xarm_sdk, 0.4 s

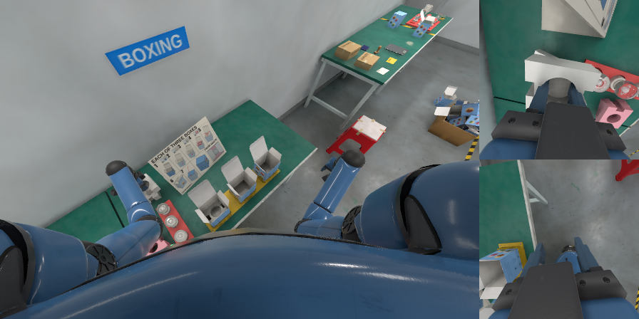R 385 -502 257, 18 -17 -97, -77 -64 -3, 60. L 468 470 161, 3 1 -100, -76 -64 -2, 39. Base. Camera 97 -8 990, 50 -6 -87, -12 -99 0
right.set_servo_cartesian([384.7, -502.1, 257.4, -178.1, -14.4, -50.9])
right.set_gripper_position(540)
left.set_servo_cartesian([467.6, 470.1, 161.2, -178.7, -0.7, -49.9])
left.set_gripper_position(355)
base.move(0.0, 0.0, 0.0)

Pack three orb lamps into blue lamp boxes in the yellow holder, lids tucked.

right.set_servo_cartesian([384.4, -502.5, 257.2, -178.1, -14.4, -50.9])
left.set_servo_cartesian([458.9, 451.3, 181.7, -178.1, -1.4, -44.4])
left.set_gripper_position(401)
